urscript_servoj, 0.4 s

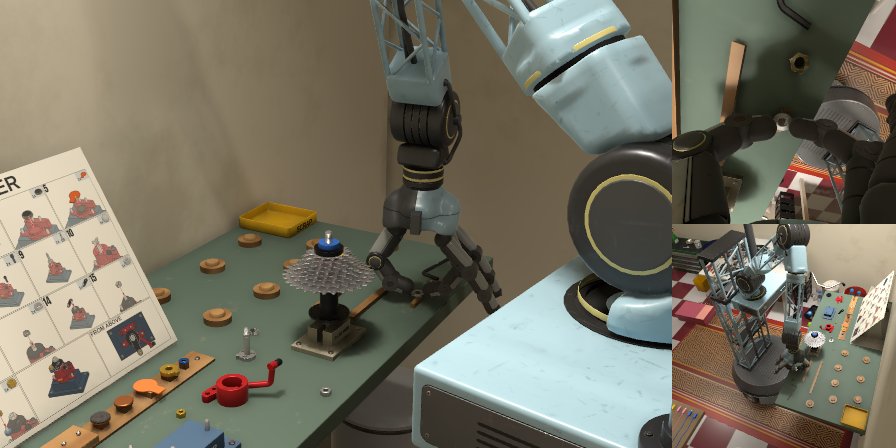R joints 2 40 -33 127 51 27 78, 497 -254 18, 0 0 -100, -90 -44 0, 12, tips 0 -20 158, 30 112 166, 0 15 160, -30 114 165. Torso joints 510. Camera -206 791 618, 60 -72 -36, -77 -64 0
servoj([0.0310, 0.6964, -0.5823, 2.2168, 0.8861, 0.4742, 1.3616])
rq_move(235)
set_thumb([0.000, -0.020, 0.158])
set_index([0.030, 0.112, 0.166])
set_middle([0.000, 0.015, 0.160])
set_ring([-0.030, 0.114, 0.165])
set_torso([0.510])

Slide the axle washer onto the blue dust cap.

servoj([-0.0175, 0.6555, -0.6420, 2.2201, 0.8285, 0.5196, 1.4125])
rq_move(255)
set_thumb([0.000, -0.017, 0.156])
set_index([0.030, 0.111, 0.167])
set_middle([0.000, 0.011, 0.158])
set_ring([-0.030, 0.111, 0.167])
